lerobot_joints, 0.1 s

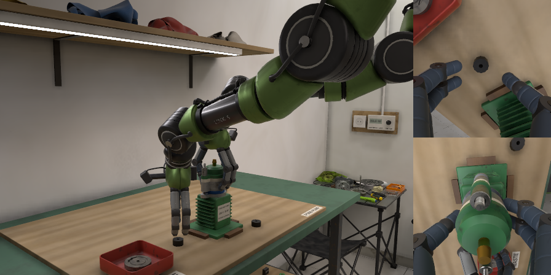R joints -25 26 58 -21 -48 -148, 641 4 137, 1 0 -100, -100 -3 -1, 49, tips 0 -33 145, 12 33 146, -12 33 147. L joints -5 25 47 33 -42 127, 640 133 63, 0 0 -100, 77 -64 0, 53, tips 0 35 145, 12 -34 146, -12 -34 146. Torso joints 834. Base. Camera 60 715 366, 64 -76 -12, -76 -65 0
{"right_j1.pos": -24.7, "right_j2.pos": 26.1, "right_j3.pos": 57.7, "right_j4.pos": -20.5, "right_j5.pos": -47.7, "right_j6.pos": -147.9, "right_grip.pos": 39, "right_thumb_x.pos": 0.0, "right_thumb_y.pos": -32.8, "right_thumb_z.pos": 145.0, "right_index_x.pos": 11.5, "right_index_y.pos": 33.5, "right_index_z.pos": 146.2, "right_middle_x.pos": -11.5, "right_middle_y.pos": 33.0, "right_middle_z.pos": 146.6, "left_j1.pos": -5.0, "left_j2.pos": 24.8, "left_j3.pos": 46.9, "left_j4.pos": 32.7, "left_j5.pos": -42.0, "left_j6.pos": 126.7, "left_grip.pos": 42, "left_thumb_x.pos": 0.0, "left_thumb_y.pos": 35.4, "left_thumb_z.pos": 145.2, "left_index_x.pos": 11.5, "left_index_y.pos": -34.2, "left_index_z.pos": 146.5, "left_middle_x.pos": -11.5, "left_middle_y.pos": -34.5, "left_middle_z.pos": 146.4, "t1.pos": 833.8, "forward.pos": 0.0, "left.pos": 0.0, "turn_left.pos": 0.0}

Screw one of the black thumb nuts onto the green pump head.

{"right_j1.pos": -24.7, "right_j2.pos": 26.1, "right_j3.pos": 57.8, "right_j4.pos": -20.6, "right_j5.pos": -47.7, "right_j6.pos": -147.9, "right_grip.pos": 27, "right_thumb_x.pos": 0.0, "right_thumb_y.pos": -12.6, "right_thumb_z.pos": 139.9, "right_index_x.pos": 11.5, "right_index_y.pos": 14.5, "right_index_z.pos": 142.1, "right_middle_x.pos": -11.5, "right_middle_y.pos": 15.8, "right_middle_z.pos": 143.2, "left_j1.pos": -4.9, "left_j2.pos": 27.4, "left_j3.pos": 39.2, "left_j4.pos": 36.2, "left_j5.pos": -37.8, "left_j6.pos": 122.1, "left_grip.pos": 35, "left_thumb_x.pos": 0.0, "left_thumb_y.pos": 30.6, "left_thumb_z.pos": 145.2, "left_index_x.pos": 11.5, "left_index_y.pos": -29.3, "left_index_z.pos": 146.5, "left_middle_x.pos": -11.5, "left_middle_y.pos": -29.6, "left_middle_z.pos": 146.4, "t1.pos": 833.8, "forward.pos": -0.1, "left.pos": 0.0, "turn_left.pos": 0.0}
